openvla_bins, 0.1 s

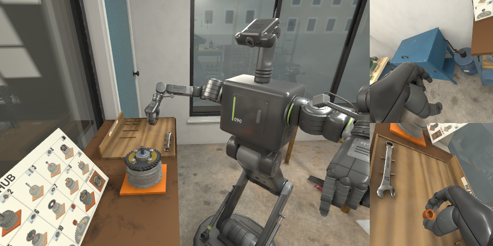R -196 -3 1293, 0 90 43, -53 37 -77, 19, tips 15 29 124, 24 62 125, 7 63 125, -10 40 61, -21 40 55. L 291 156 404, 0 90 43, 74 -29 61, 33, tips 15 -14 124, 15 -80 125, 6 -43 74, -10 -40 66, -21 -39 60. Base. Camera 617, 0 -90 -43

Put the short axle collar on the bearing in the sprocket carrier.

129 129 108 128 124 126 10 128 128 128 128 128 128 128 128 128 128 128 128 128 128 128 128 128 128 128 128 128 87 128 128 128 128 128 128 128 128 128 128 128 128 128 128 128 128 128 128
